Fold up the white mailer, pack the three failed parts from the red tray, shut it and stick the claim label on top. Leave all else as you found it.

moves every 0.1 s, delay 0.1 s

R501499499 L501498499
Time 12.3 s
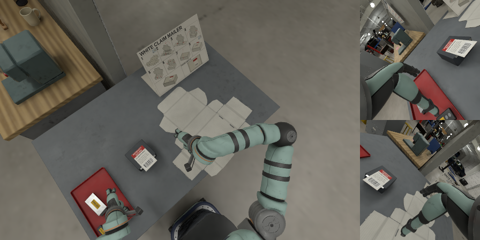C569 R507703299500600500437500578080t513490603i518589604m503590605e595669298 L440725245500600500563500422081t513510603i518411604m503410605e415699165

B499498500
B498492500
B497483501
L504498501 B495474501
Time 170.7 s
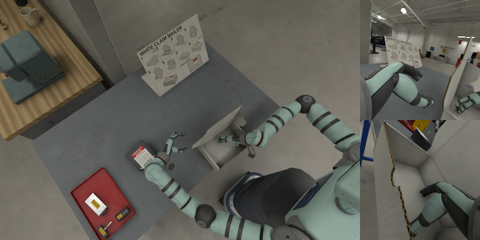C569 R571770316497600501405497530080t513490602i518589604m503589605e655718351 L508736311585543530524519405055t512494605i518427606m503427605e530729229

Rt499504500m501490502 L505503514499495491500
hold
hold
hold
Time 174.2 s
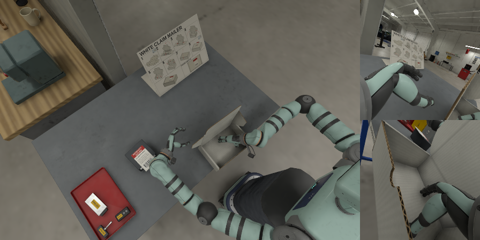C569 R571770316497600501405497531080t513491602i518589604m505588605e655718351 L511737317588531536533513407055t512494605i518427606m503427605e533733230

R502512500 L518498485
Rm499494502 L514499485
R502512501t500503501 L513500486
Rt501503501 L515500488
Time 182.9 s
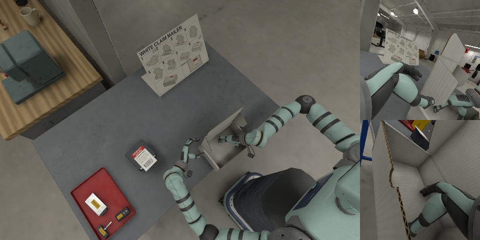C569 R571770316497600501405497531080t513492602i518589604m504590605e655718351 L527737303588532536533513407055t513494604i518427605m503427605e536746208

hold
Rm499499501
Rt504501500
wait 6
R502503501 L489500484500502507500t500504500i500496500m500496500
R500495502 L478501466501504515500t500510500i500490500m500490500
R493494508499501498500t501500501 L475500460501505517500
R488494513t498497501 L476499459501505518500t500506500
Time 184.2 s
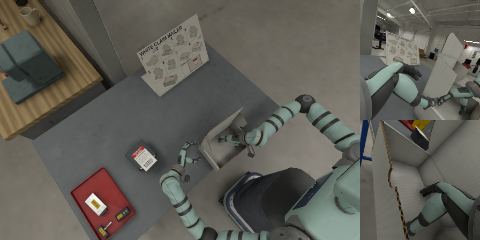C569 R570770317498600501405498531080t516493602i518589604m503590606e655717351 L522738296585541534529517406063t513499604i518422605m503423605e534744203

R488496514t497497501m501500499 L478499458501505518500
R490498514 L478499459500505517500
R488499518 L477500460500505517500
R485499523t499500500m500502499 L476501460501505518500
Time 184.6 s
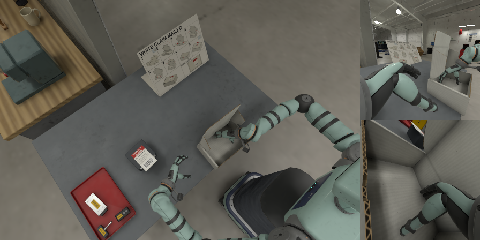C569 R565769323500600500405500532080t514489603i518589604m503588606e653715351 L511739278573562529517524404075t513505604i518417605m503417605e532737193

R483499525 L476502459501505518500
R484499524m500501500 L477501459500505518500
R488499518 L477500459500505518500
R494499511 L477500459500505518500
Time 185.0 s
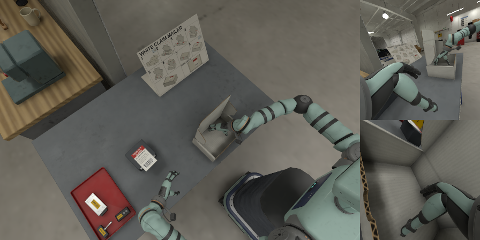C569 R557769333500600500405500532080t513489603i518589604m504590605e650715349 L499740260556579525504528404075t513505604i518417605m503417605e531732185

R501499501 L478501459500504517500
R506495494 L480501462500504516500
R506477494e500485503 L488500477500503510500
R503458498 L497500492
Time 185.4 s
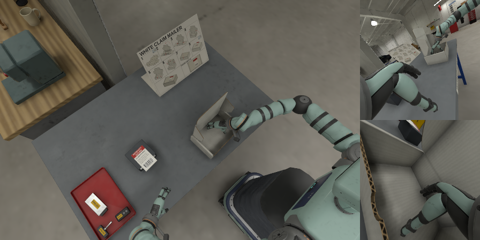C569 R556768335500600500405500532080t513489603i518589604m504590605e650715349 L488741242535591523490528405075t513505604i518417605m503417605e531727179

R502452500
R505454499
R521470494501498499500 L501498500500500501500
R538488490502497500500
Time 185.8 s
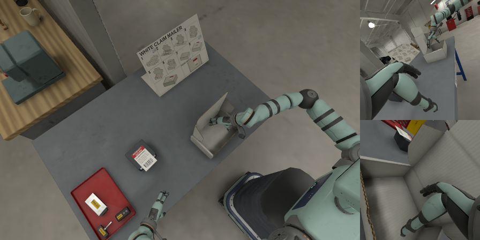C569 R557749334499600500405499532080t513489603i518589604m504590605e651703351 L487742240533592523489528405075t513505604i518417605m503417605e531727179

R547494492501497501500
R549495495501497502500
R549495501501497503500
R547494508501498503500 L502499500
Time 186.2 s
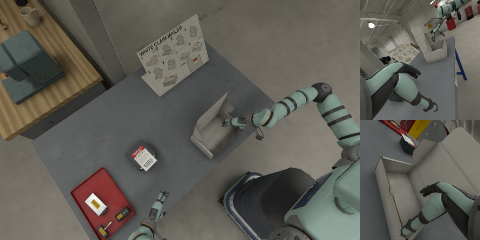C569 R575745331497600503404496527080t513489603i518589604m504590605e666700358 L487742240532592523488528405075t513505604i518417605m503417605e531727179

R544494517501500503500
R540494525501501504500
R536495532500501504500
R532496537500501504500
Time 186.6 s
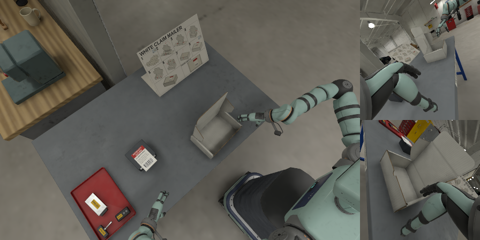C569 R594742338490599505404489526080t513489603i518589604m504590605e689698360 L487742240532592523488528405075t513505604i518417605m503417605e531727179

R527497540500501503500
R524498541500501502500
R522499542500501502500
R520499543
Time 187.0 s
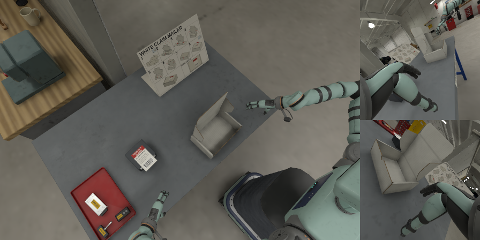C569 R606741356485599506405484528080t513489603i518589604m504590605e708695357 L487742240532592523488528405075t513505604i518417605m503417605e531727179

R520500543
R518501540499500500500
R511500524e502497499
R504499508
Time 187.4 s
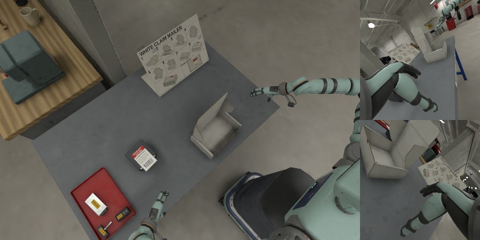C569 R614741375484599504405484528080t513489603i518589604m504590605e715693354 L487742240532592523488528405075t513505604i518417605m503417605e531727179

R501498500
hold
hold
hold
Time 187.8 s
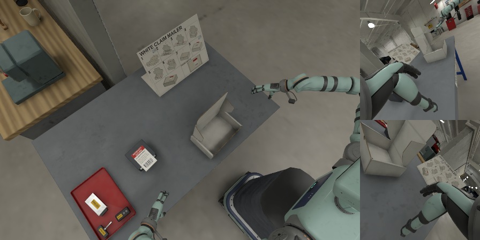C569 R615741377484599504405484528080t513489603i518589604m504590605e715692354 L487742240532592523488528405075t513505604i518417605m503417605e531727179

L502498499
L502497498
L502497499
hold
hold
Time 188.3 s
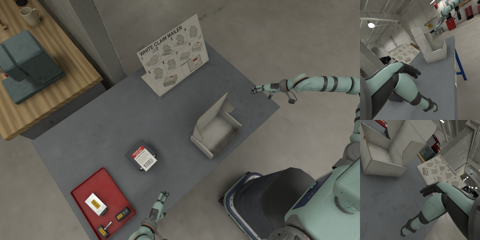C569 R615741377484599504405484528080t513489603i518589604m504590605e715692354 L487741240532592523488528405075t513505604i518417605m503417605e531727178

hold
B502504498
B507514494
R499499499 B512526489
B517536485
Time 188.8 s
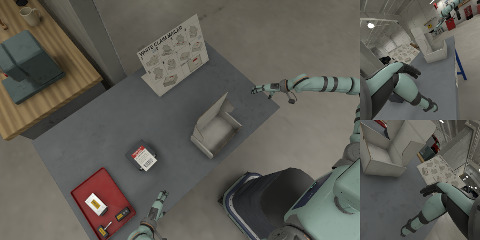C569 R615741377484599504406483529080t513489603i518589604m504590605e713692353 L486740241532592522487527405075t513505604i518417605m503417605e528727179

B522544481
B525551478
B526553477
B526553477
